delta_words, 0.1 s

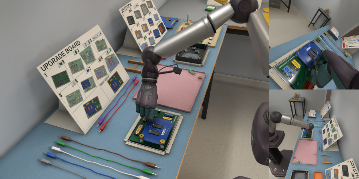R 46 662 753, 0 100 0, -17 0 -99, 6, tips 17 30 106, 18 58 108, 6 43 74, -10 40 66, -21 39 60. Base. Camera 693, -2 57 82, 100 3 0

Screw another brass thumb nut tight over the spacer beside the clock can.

R right 2 down 2 away 1 ccw 10 tipright 1 close 4t501504498i501497497m500500498r500500498l499500499
